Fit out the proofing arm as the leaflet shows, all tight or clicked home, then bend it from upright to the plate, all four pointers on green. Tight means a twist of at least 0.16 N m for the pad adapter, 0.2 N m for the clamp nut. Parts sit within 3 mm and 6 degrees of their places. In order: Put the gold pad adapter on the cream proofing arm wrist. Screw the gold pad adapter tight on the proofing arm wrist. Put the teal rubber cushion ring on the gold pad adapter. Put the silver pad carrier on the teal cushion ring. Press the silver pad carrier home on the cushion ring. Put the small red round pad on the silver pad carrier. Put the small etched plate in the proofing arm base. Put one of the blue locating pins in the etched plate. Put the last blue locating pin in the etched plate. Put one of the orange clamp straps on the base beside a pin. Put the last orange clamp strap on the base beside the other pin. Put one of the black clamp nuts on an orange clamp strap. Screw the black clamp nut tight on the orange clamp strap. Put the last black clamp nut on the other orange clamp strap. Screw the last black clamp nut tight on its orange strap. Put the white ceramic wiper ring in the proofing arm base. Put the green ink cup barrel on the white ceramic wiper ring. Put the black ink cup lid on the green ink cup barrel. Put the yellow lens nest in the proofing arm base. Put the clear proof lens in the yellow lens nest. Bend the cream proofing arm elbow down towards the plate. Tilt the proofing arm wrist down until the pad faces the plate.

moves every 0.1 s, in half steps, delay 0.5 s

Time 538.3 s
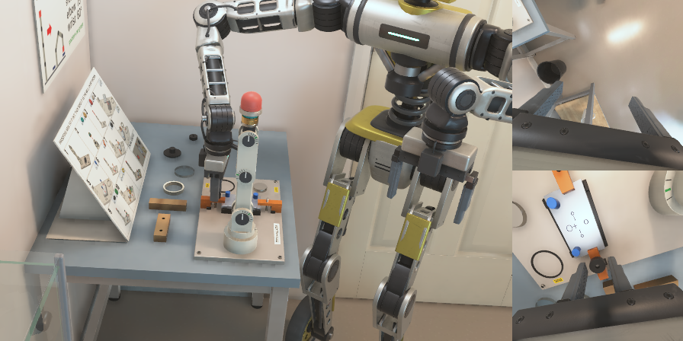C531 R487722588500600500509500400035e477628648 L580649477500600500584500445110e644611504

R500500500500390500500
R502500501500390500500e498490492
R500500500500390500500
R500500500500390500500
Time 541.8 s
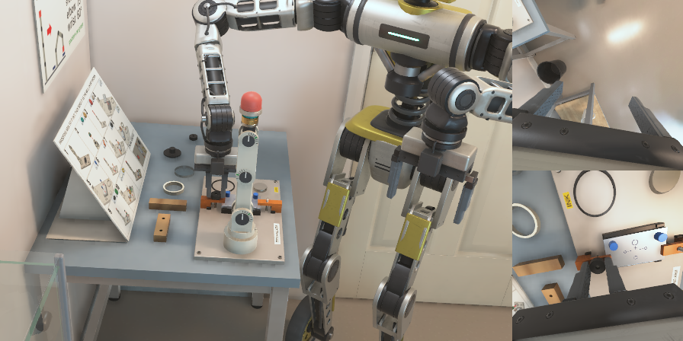C531 R487723588500600500600500493025e477626646 L580649477500600500584500445110e644611504

R500496500500612500500
R500496500500612500500
R500498500500612500500e501502503
R500498500500612500500
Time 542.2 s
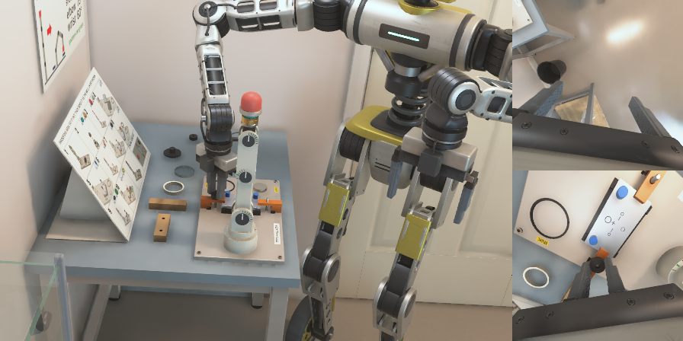C531 R487722588501600500562500422023e477627647 L580649477500600500584500445110e644611504

R501500498500606500500
R501500498500566500500
R501500498500524500500
hold
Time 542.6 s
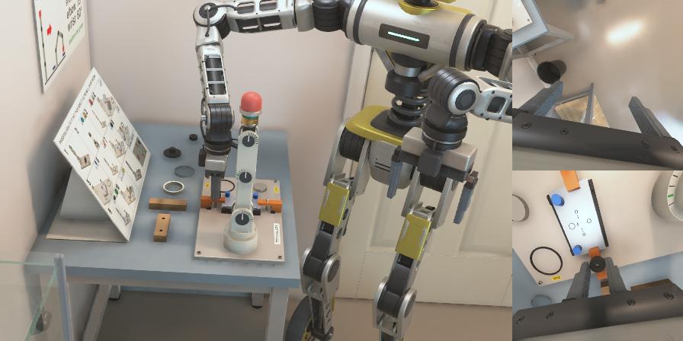C531 R487722588500600500474500403026e478629648 L580649477500600500584500445110e644611504

hold
R500500500500502500515
R500500500500502500511
hold
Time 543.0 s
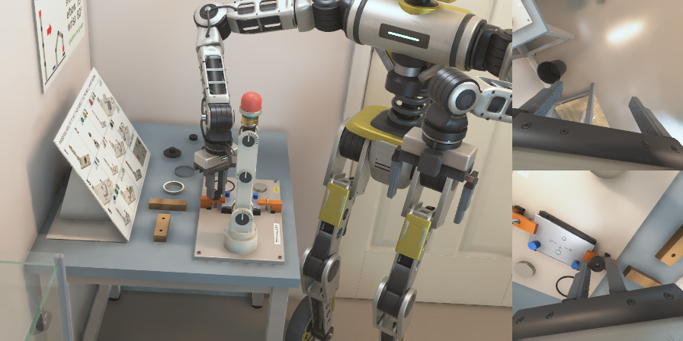C531 R487722588500600500424500435025e478630649 L580649477500600500584500445110e644611504

R500500500
R500498500
R500488500
R499478506500498500500
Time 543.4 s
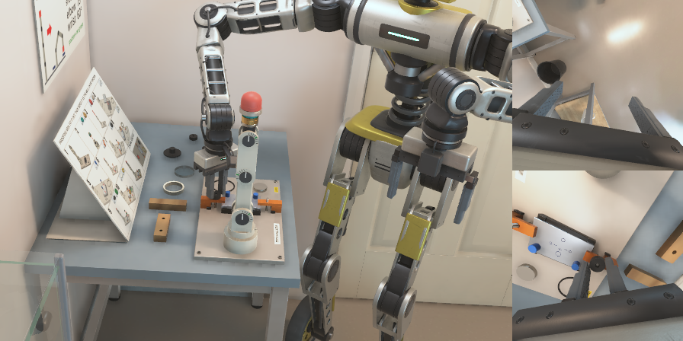C531 R487722588500600500423500436038e478630649 L580649477500600500584500445110e644611504

R495476529500490496500
R488482557499482490504
R482490582499478486500
R479498596499474481500
R479500601498470480500
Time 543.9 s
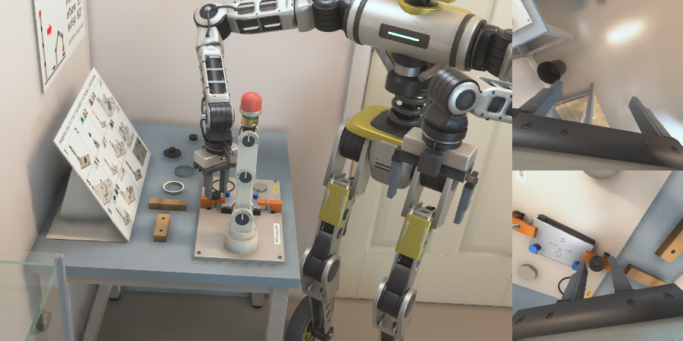C531 R487721588500600500423500436036e478629649 L580649477500600500584500445110e644611504

R477500600498470480500
R478500603497470482500
R478500603497470482500
R478502603495472481500
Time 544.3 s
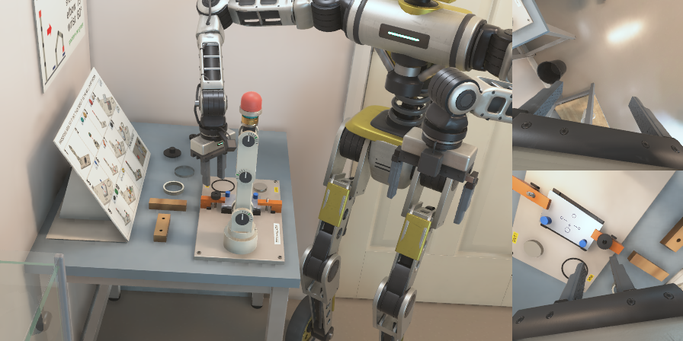C531 R484717602508600500433506426040e480622665 L580649477500600500584500445110e644611504

R477500600493472480500
R477500600492472482500
R479500601492470482504
R479500601490470481500
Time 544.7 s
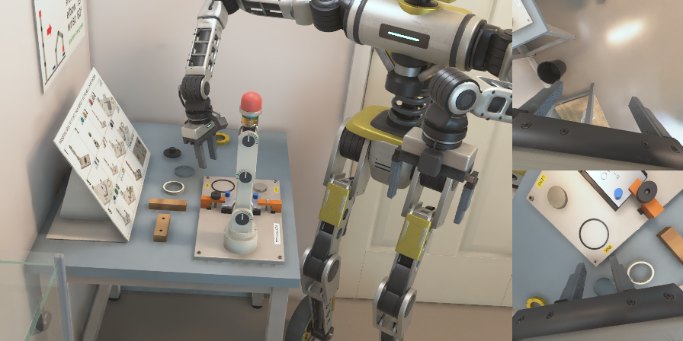C531 R480717621521598501450511414040e484617674 L580649477500600500584500445110e644611504

R477500600490472481500
R476500602489474480500
R477500600488474481505
R480506590488476484505
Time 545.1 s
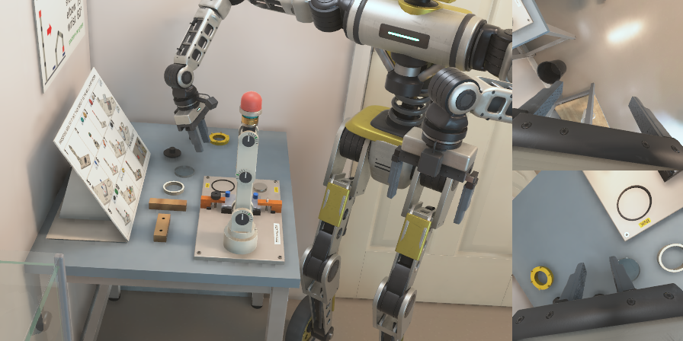C531 R474717646536593502473512405040e488613682 L580649477500600500584500445110e644611504

R485512574490480485500
R490520545493486492497
R493524519
R499516506
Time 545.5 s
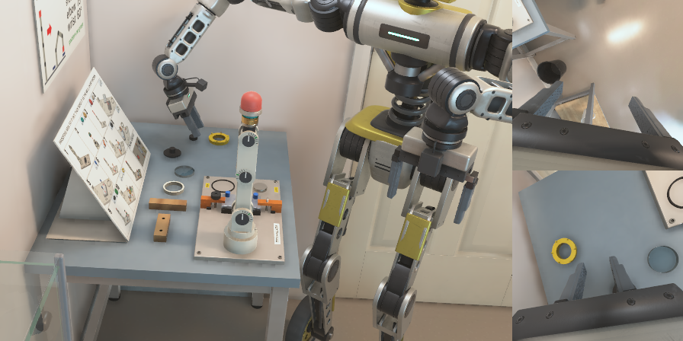C531 R469717669549587502494506400040e487615680 L580649477500600500584500445110e644611504

hold
hold
hold
R498510499
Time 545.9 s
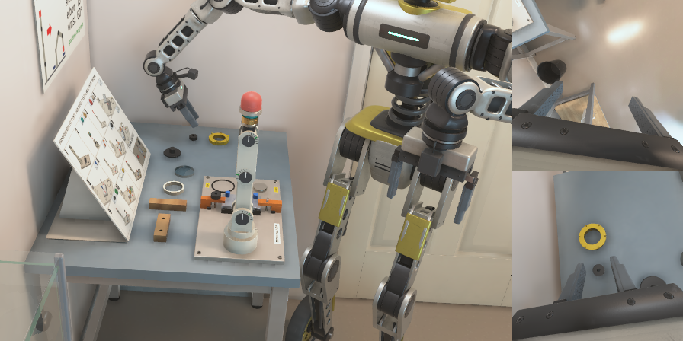C531 R467720682556583503507499400042e485622675 L580649477500600500584500445110e644611504

R499520502
R499534502501500498500
R499544502
R500540500
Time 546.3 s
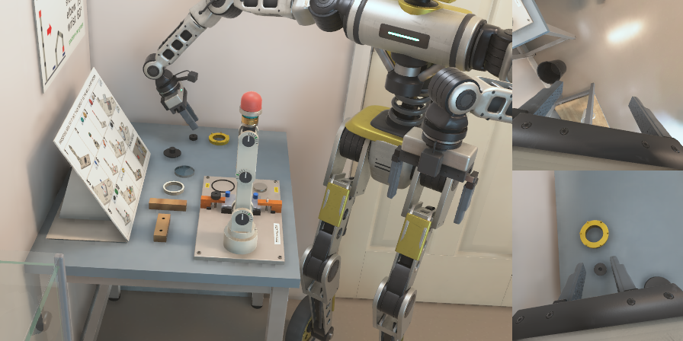C531 R467721682555583504507500400042e485622674 L580649477500600500584500445110e644611504

R500526500
R500514500
hold
hold
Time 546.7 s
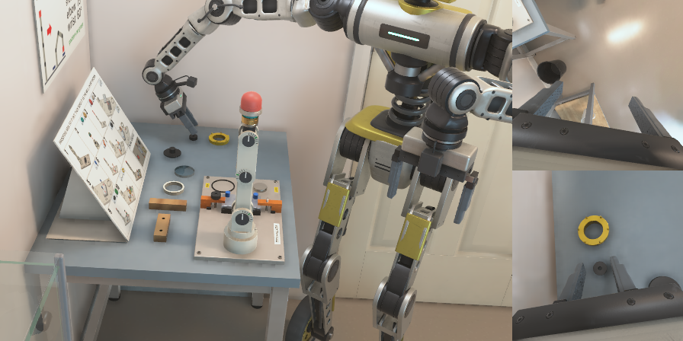C531 R466727682556583504507500400042e484627671 L580649477500600500584500445110e644611504

R498498499500500500470
hold
R500500500
hold
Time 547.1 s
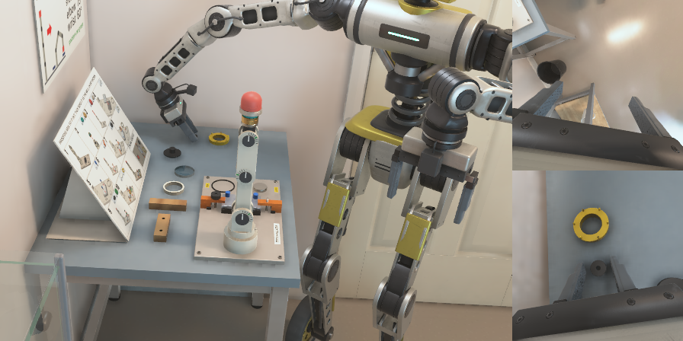C531 R466732682556583504507500400042e484634668 L580649477500600500584500445110e644611504

R500498500
R500488500
R500470500
R501442498
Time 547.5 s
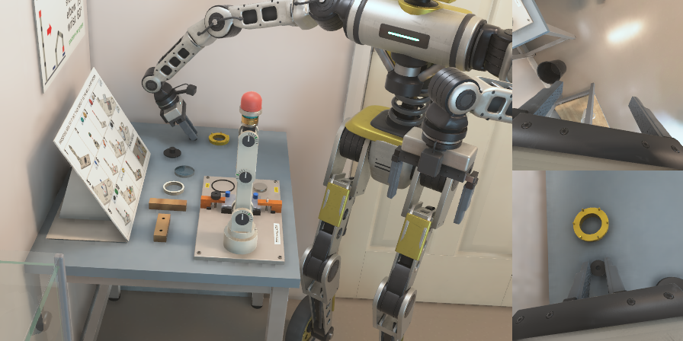C531 R466731682556583504507500400023e484635668 L580649477500600500584500445110e644611504

R506424490
R525434461500504500500
R544458428500508500500
R552480410498510499500
R555494405498510499500
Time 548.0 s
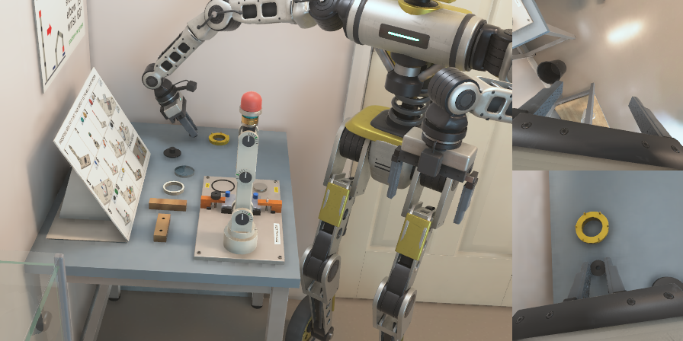C531 R466727682556583504507500400023e484631669 L580649477500600500584500445110e644611504

R556498403500510500500
R559498402500510500500
R558500404498512499500
R558500404498512499500
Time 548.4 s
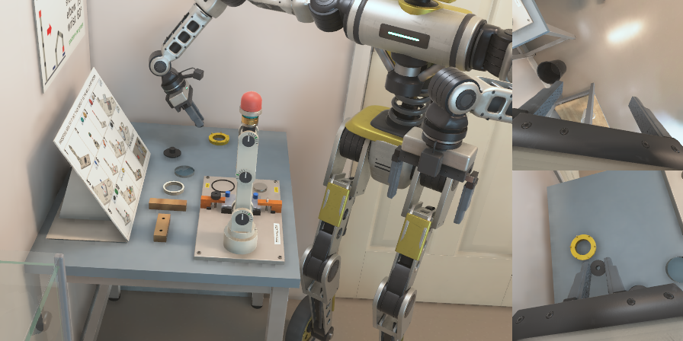C531 R473715671555583502503501400023e487615680 L580649477500600500584500445110e644611504

R556500403500510500500
R556498403500510500500
R556498403498512499500
R558500404498512499500
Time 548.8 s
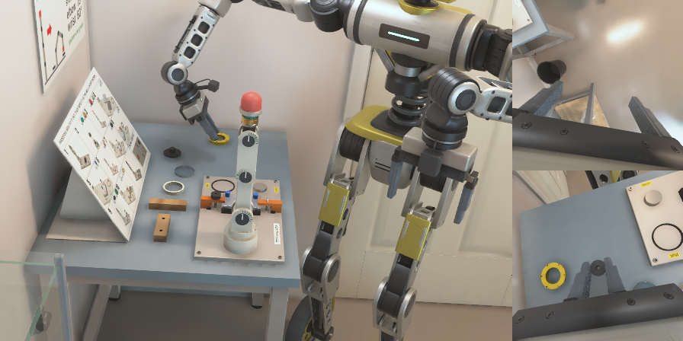C531 R485714650555583498496500400023e488612682 L580649477500600500584500445110e644611504

R558500404500510500500
R556498403500510500500
R556498403498512499500
R555498405498512499500
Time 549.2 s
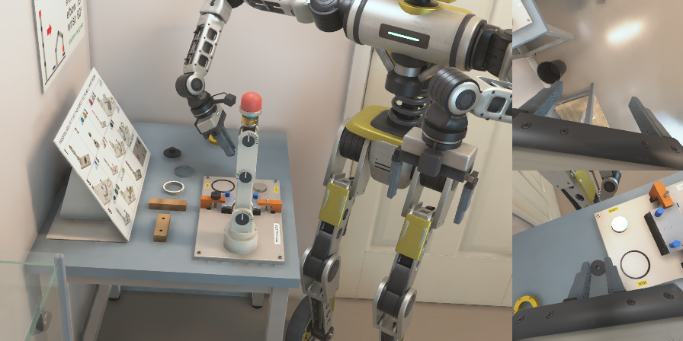C531 R497714629555583493488500401023e486615679 L580649477500600500584500445110e644611504

R552500410500510500500e486534441
R546500420500508500500e488528440
R532508449e494524458
R516516477498504499500e498514476
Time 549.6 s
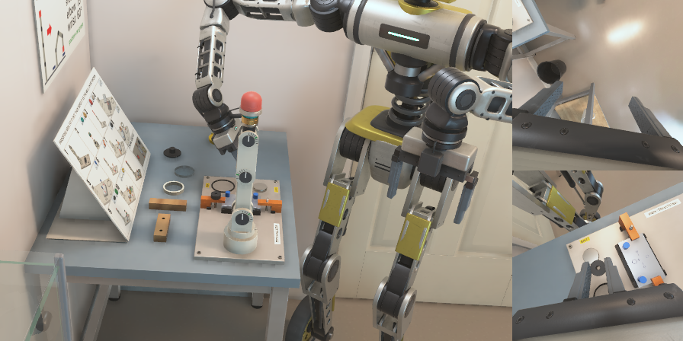C531 R511714605554583488479500402023e482624668 L580649477500600500584500445110e644611504

R505514491e500508488
hold
hold
hold
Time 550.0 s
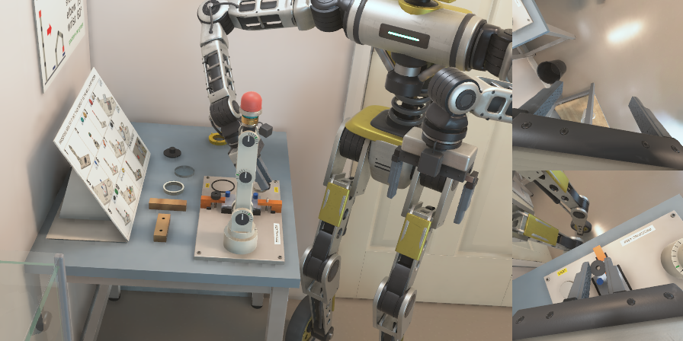C531 R520715588554583485473500404023e480630656 L580649477500600500584500445110e644611504

R501508503
R500518504501500498500
R501520503
R500518500
hold
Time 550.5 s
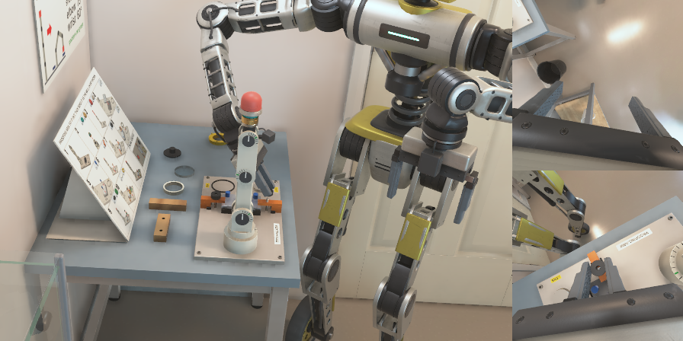C531 R521717587554583484472499404023e479631655 L580649477500600500584500445110e644611504

R499504502
hold
hold
R499502502500500500515
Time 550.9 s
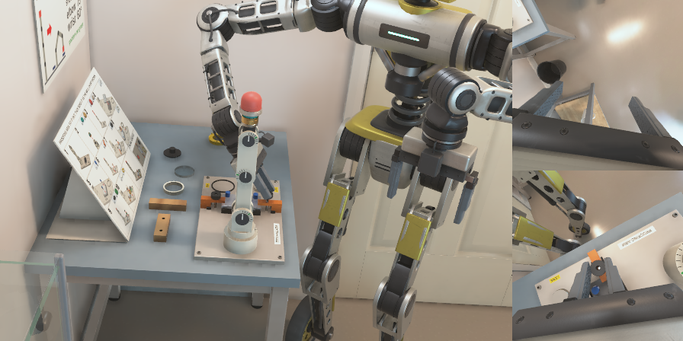C531 R521720588555582484472500404023e480633654 L580649477500600500584500445110e644611504

R499502502500500500512
hold
hold
R501500498501500503500
R499500497503500506500
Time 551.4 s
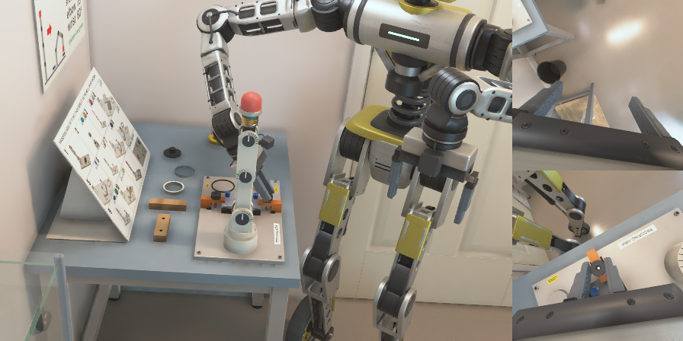C531 R521721587555582484472500404023e480633654 L580649477500600500584500445110e644611504

R498500499505500512500
R499502502505500519500
R500502500506500522500
R500502500506500522500
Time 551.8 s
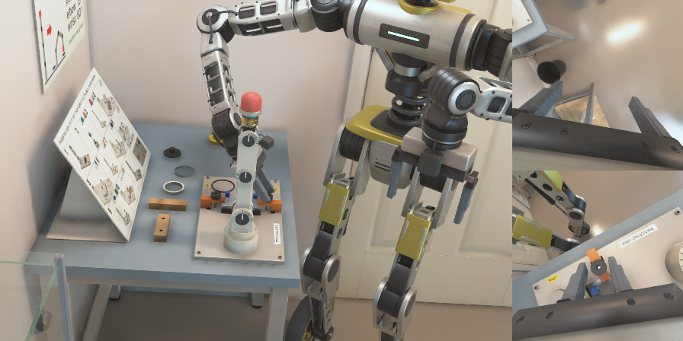C531 R521721588554582484472500404035e480633654 L580649477500600500584500445110e644611504

R497502501506500522500
R499502502506500522500
R498502499506500522500
R498502499508500523500
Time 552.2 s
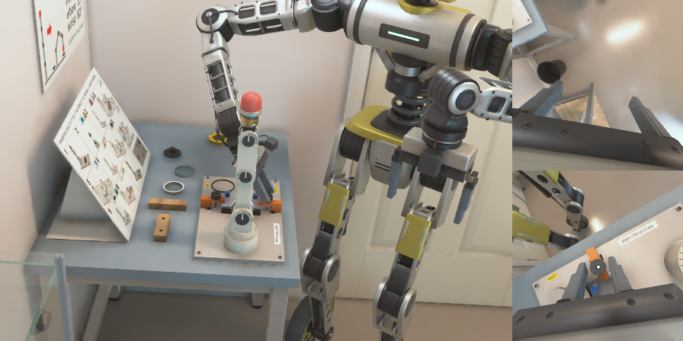C531 R521721588545588487472500404035e479633652 L580649477500600500584500445110e644611504

R497500501508500523500
R497500501506500522500
R499500502506500522500
R500500500506500522500
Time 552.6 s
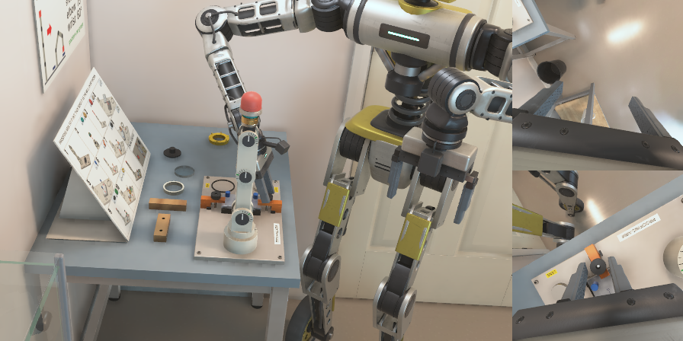C531 R521722588530595491472500404035e479633649 L580649477500600500584500445110e644611504

R498500499504500516500
R498500499502500508500
hold
hold
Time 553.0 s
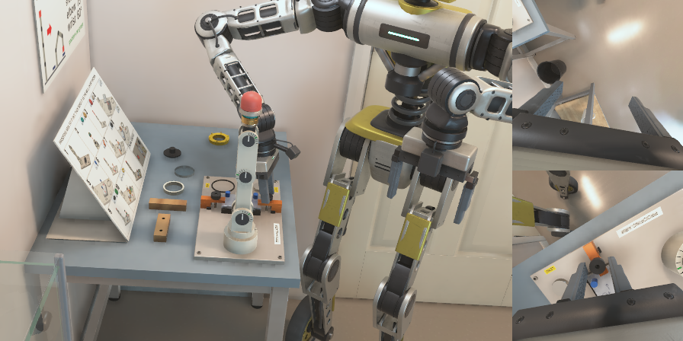C531 R520722588515599496472500404035e479635646 L580649477500600500584500445110e644611504

R499504502502500504500e499498490
R499506502503492506500
R500504500501454505500
R500502500499414502500
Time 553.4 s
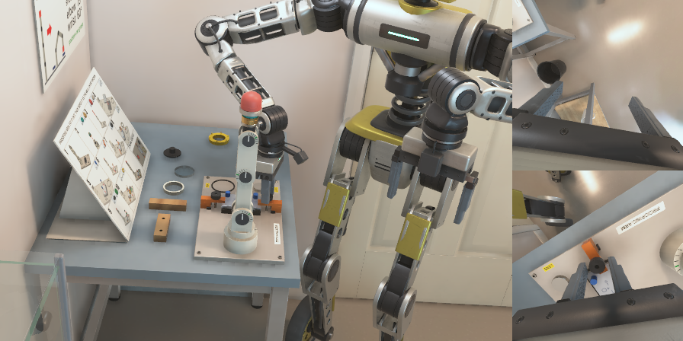C531 R520722588504600499472500404035e479637641 L580649477500600500584500445110e644611504

R500500500500396500500e495482481
R500500500500394500500
R500500500500394500500
R500500500500394500500
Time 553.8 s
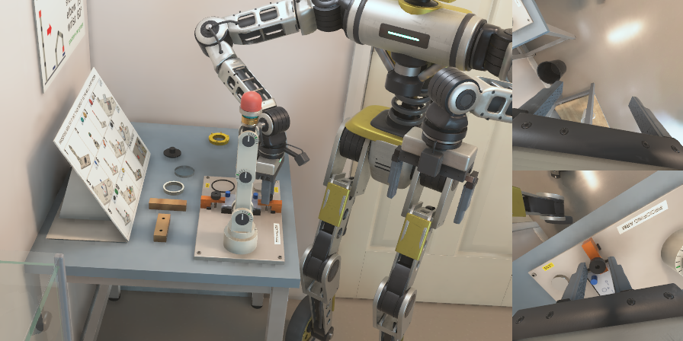C531 R520722588501600500474501403035e479637640 L580649477500600500584500445110e644611504

R500498500500394500500e496478479
R500500500500394500500
R500500500500394500500
R500500500500394500500
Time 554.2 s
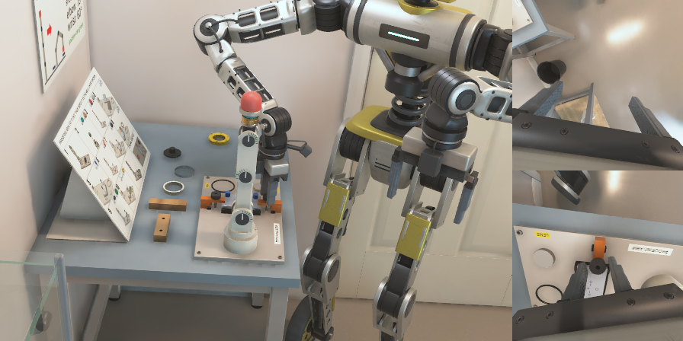C531 R520723588500600500544500410035e479634636 L580649477500600500584500445110e644611504

R500500500500392500500
R500500500502392501500e500492488
R500500500502394501500e500502500
R500500500500394500500
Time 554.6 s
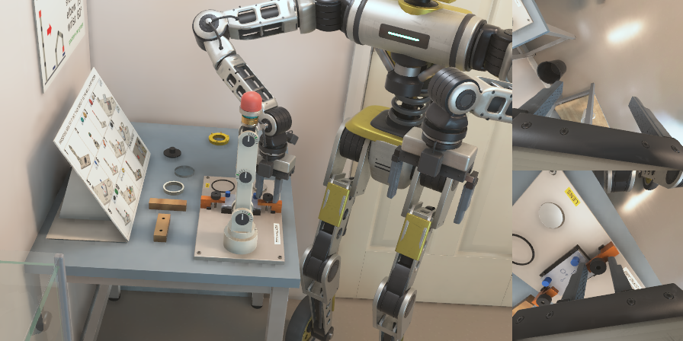C531 R520723588500600500595500469035e478630633 L580649477500600500584500445110e644611504

R500500500500394500500e500500500
R501500498500394500500
R500500500500394500500e500500500
R498500499500392500500e500502504
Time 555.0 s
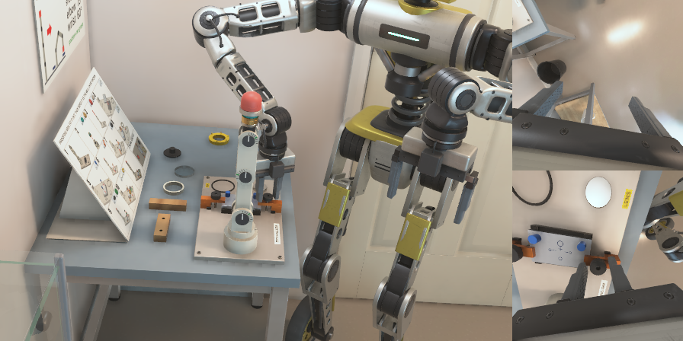C531 R520723588500600500583500556035e477627630 L580649477500600500584500445110e644611504

R500500500500392500500e500500500
R500500500500394500500e501504503
R500500500500394500500
R499500502500400500500e499498502
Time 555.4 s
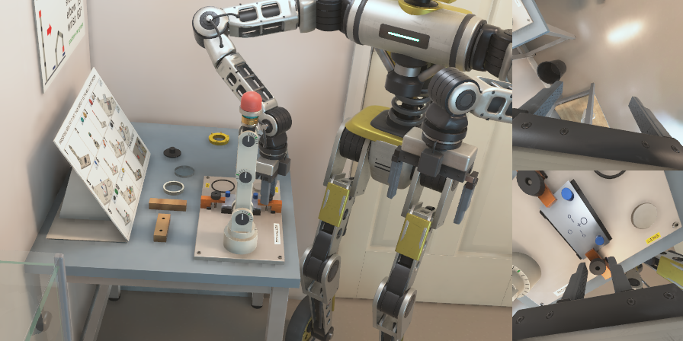C531 R520723588500600500518500598035e477627629 L580649477500600500584500445110e644611504

R500500500500438500500
R500500500500478500500
hold
R500500500500500500477
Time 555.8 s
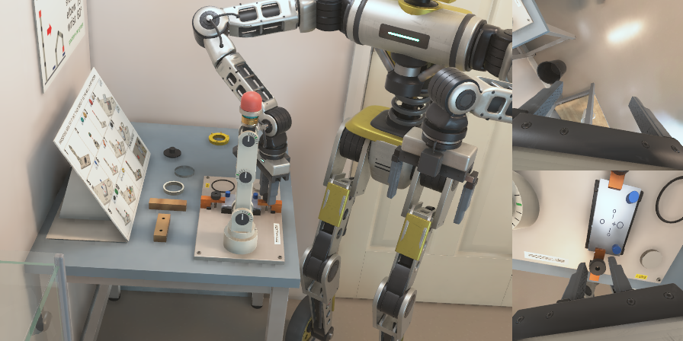C531 R520723588500600500449500586035e477627630 L580649477500600500584500445110e644611504

hold
hold
hold
R500500500500508500500
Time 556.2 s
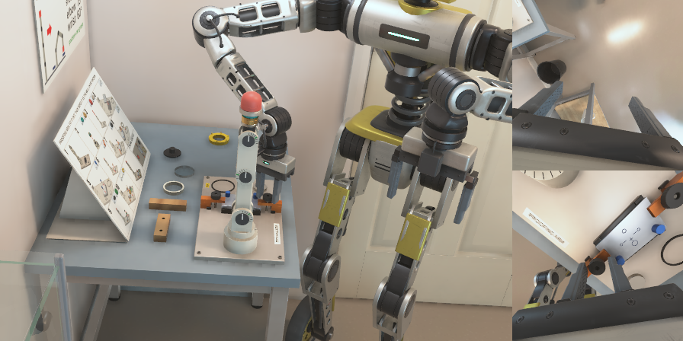C531 R520723588500600500415500553035e477627630 L580649477500600500584500445110e644611504

R500500500500546500500
R500500500500588500500
R500500500500608500500
R500500500500610500500
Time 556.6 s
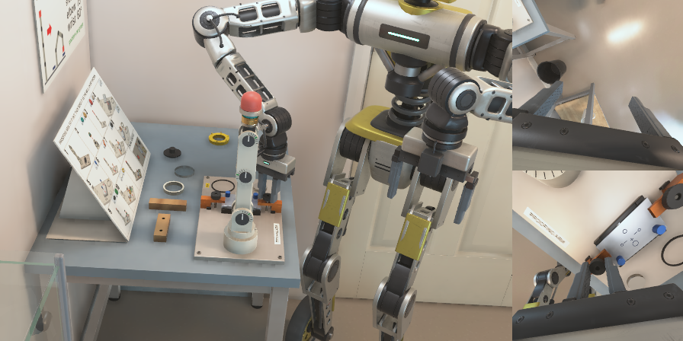C531 R520723588500600500415500553025e477627630 L580649477500600500584500445110e644611504

R500500500500610500500
R500500500500610500500
R500500500500610500500
R500500500500610500500
